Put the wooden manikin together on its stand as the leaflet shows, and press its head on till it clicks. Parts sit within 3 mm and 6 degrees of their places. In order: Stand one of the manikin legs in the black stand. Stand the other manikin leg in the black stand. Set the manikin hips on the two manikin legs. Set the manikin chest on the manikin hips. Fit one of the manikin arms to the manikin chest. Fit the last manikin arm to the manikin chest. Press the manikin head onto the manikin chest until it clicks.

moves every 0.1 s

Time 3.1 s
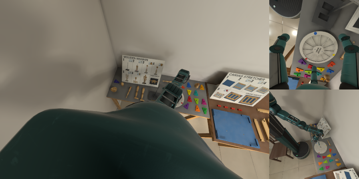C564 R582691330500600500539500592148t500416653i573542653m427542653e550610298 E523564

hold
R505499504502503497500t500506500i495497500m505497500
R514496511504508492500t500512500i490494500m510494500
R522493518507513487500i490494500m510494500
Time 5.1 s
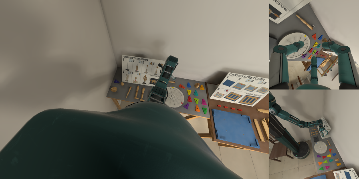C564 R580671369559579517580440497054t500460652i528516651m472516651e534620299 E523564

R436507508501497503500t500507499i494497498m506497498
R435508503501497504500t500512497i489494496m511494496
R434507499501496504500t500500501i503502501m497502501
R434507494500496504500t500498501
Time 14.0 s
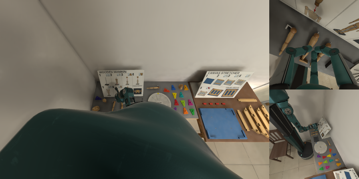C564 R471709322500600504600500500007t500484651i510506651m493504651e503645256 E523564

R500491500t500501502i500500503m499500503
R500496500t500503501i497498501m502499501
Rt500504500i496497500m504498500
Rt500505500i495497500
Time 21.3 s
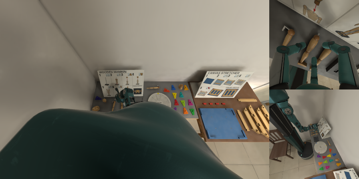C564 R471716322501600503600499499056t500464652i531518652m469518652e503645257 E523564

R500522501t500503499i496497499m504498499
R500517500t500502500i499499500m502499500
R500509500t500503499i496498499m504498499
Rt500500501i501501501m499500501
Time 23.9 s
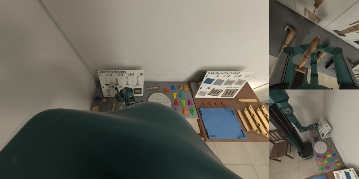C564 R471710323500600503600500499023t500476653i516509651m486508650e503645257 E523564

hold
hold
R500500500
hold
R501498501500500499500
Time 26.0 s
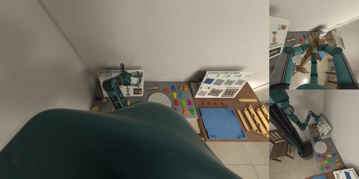C564 R511631338588535533547454425022t500476653i516509651m486508650e496644262 E523564

R514440483520511484500
R513441477519511485500
R512444472519512486500
R511446467518513487500
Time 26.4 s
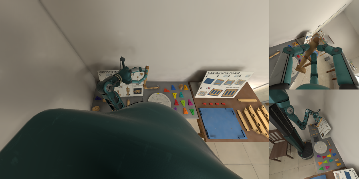C564 R517605329597508525526470408022t500476653i516509651m486508650e493643262 E523564

R509451464517514488500
R508456462515514489500
R507463463513513491500
R505471467511511492500
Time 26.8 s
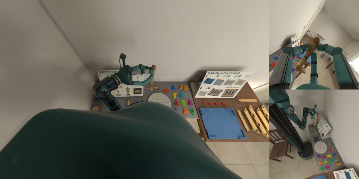C564 R521587313599491506505489401022t500476653i516509651m486508650e491643262 E523564

R502483480507507495500
hold
hold
hold
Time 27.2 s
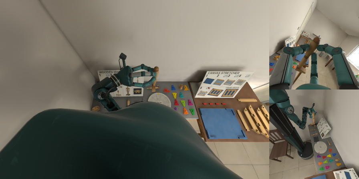C564 R521582307599487499499495400022t500476653i516509651m486508650e490643262 E523564

hold
hold
R501502500
R501507500e500507500
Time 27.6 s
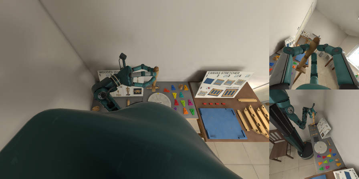C564 R521582308599486499498495400022t500476653i516509651m486508650e490643262 E523564

R500512500e499513501
R500516500e498518501
R500520500e500520500
R500525500e502523498
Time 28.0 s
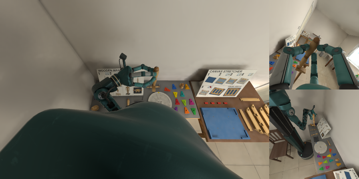C564 R521582307599486499499495400022t500476653i516509651m486508650e490643262 E523564

R500529500e504524496
R500526500e502523497
R500522500e500522499
R500520500e499521501
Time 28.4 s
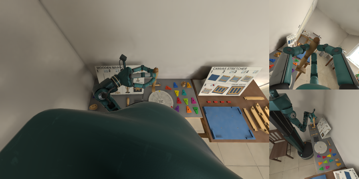C564 R521584308599486499498495400022t500476653i516509651m486508650e491643261 E523564

R500522500e500522500
R500522500t500514494i491494495m508495496e500522500
R500521500e500522500
R500520500e499521501
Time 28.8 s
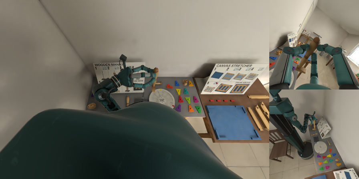C564 R521584308599486499498495400022t500476653i516509651m486508650e491643260 E523564

R500521500e500521500
R500521500e500521500
R500522500e500521499
R500520500e500521500
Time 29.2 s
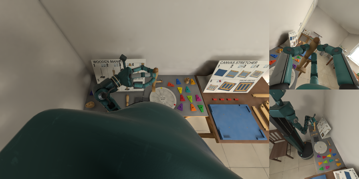C564 R521584308599486499498495400022t500476653i516509651m486508650e491643260 E523564

R500519500e499521501
R500520500e499521501
R500521500e500522500
R500521500e500521500
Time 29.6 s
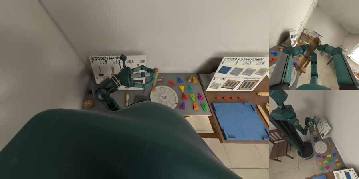C564 R521584308599486499499495400022t500476653i516509651m486508650e491643261 E523564

R500521499e500521499
R500520499e500521500
R501521500e500521500
R500521501e500521500
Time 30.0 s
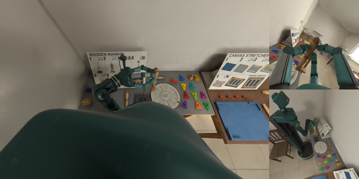C564 R521584307599486499499495400022t500476653i516509651m486508650e491643261 E523564

R500521500i491493495m508494495e500521500
R500518500i491493495m508494495e498520502
R500514500i491493495m508494495e496520505
R500509500i491493495m508494495e496514504
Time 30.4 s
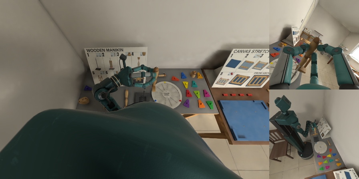C564 R521583308599486499499495400022t500476653i516509651m486508650e490643261 E523564

R500505500i491493495m508494495e498507502
Ri491493495m508494495e501501499
Ri491493495m508494495
Ri491493495m508494495
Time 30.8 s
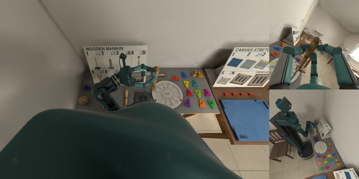C564 R521582308599486499499495400022t500476653i516509651m486508650e490643262 E523564

Ri491493495m508494495
R500500500i491493495m508494495
R500495501501500503500i491493495m508494495
R501489503502500506500i491493495m508494495
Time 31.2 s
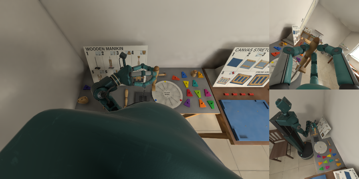C564 R521581308599489499499496400022t500476653i516509651m486508650e489642263 E523564

R501487504503500507500i491493495m508494495
R500489505503499505500i491493495m508494495
R500493503502499503500i491493495m508494495
R500496501i491493495m508494495
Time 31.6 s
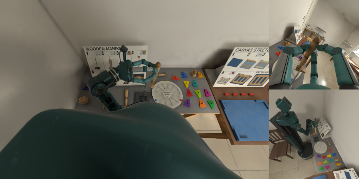C564 R522577309600496500500499400022t500476653i516509651m486508650e483639270 E523564

R500498500501500501500i491493495m508494495
R500500501i491493495m508494495
R500500501500500500500i491493495m508494495
R500500500i491493495m508494495
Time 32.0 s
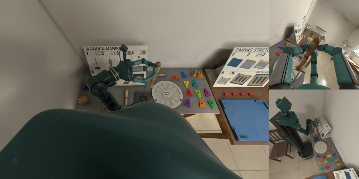C564 R522577310600496499499500400022t500476653i516509651m486508650e483638271 E523564

Ri491493495m508494495
Ri491493495m508494495
R500501500i492493495m508494495
R501508500i492493495m508494495
R502518499i492493495m508494495
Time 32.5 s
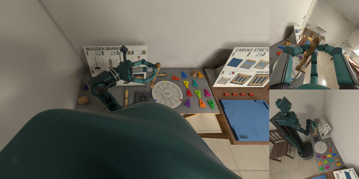C564 R522579309600496500500500400022t500476653i516509651m486508650e484639270 E523564

R501528499500500501500i492493495m508494495
R500535499i492493495m508494495
R499539500i492493495m508494495
R499540500i492493495m508494495
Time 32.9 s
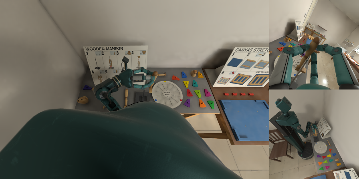C564 R522594309600497499499500400022t500476653i516509651m486508650e492643260 E523564

R499540500i492493495m508494495
R500539500i492493495m508494495
R500538500i492493495m508494495
R499536500i492493495m508494495
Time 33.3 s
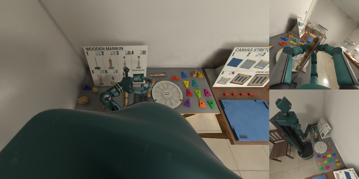C564 R521608309600497499499500400022t500476653i516509651m486508650e501646251 E523564

R499533500i492493495m508494495
R499529500i492493495m508494495
R499526500i492493495m508494495
R498524500i492493495m508494495
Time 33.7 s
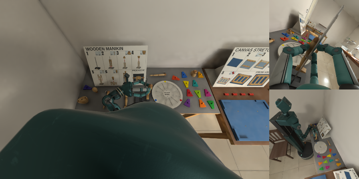C564 R521622309600497499499500400022t500476653i516509651m486508650e505646246 E523564

R497521500i492493495m508494495
R496517500i492493496m508494495
R496513500i492493496m508494495
R496510500i492493495m508494495
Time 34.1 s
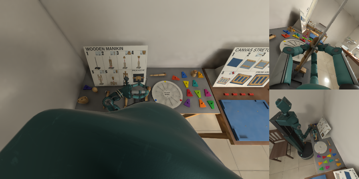C564 R519629309600497500500500400022t500476653i516509651m486508650e505646245 E523564

R497507500i492493495m508493495
Ri492493495m508493495
Ri492493495m508493495
R500500500i492493495m508493495
Rt500513495i492493495m508493495
Ri492493495m508493495
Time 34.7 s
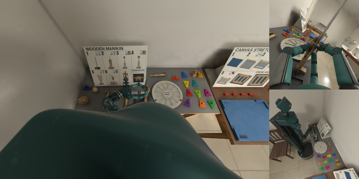C564 R519630309600497500500500400022t500476653i516509651m486508650e505646245 E523564

Ri492493495m508493495
Ri492492495m508493495
Ri492492495m508493495
R498501500500501500500i492492495m508493495
R497502501500501499500i492492495m508493495
R497502501i492492495m508493495
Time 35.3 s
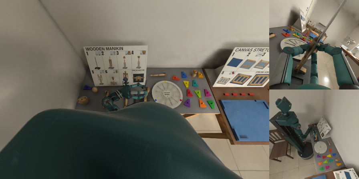C564 R518631309600496499499500400022t500476653i516509651m486508650e505646246 E523564

R498502501i492492495m508493495
Ri492492495m508493495
Ri492492495m508493495
Ri492492495m508493495
Ri492492495m508493495
Ri492492495m508493495
Ri492492495m508493495
Ri492492495m508493495
R501501500i492492495m508493495
Ri492492495m508493495
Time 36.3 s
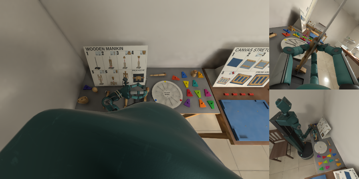C564 R518631310600496499499500400022t500476653i516509651m486508650e505646246 E523564

R501502500i492492495m508493495
R501502500i492492495m508493495
R500502500i492492495m508493495
R500502500i492492495m508493495
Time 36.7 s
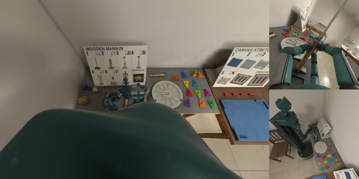C564 R518632310600496499499500400022t500476653i516509651m486508650e505646246 E523564

R500502500i492492495m508493495
Ri492492495m508493495
Ri492492495m508493495
Ri492492495m508493495
Ri492492495m508493495
Ri492492495m508493495
Ri492492495m508493495
R500501500i492492495m508493495
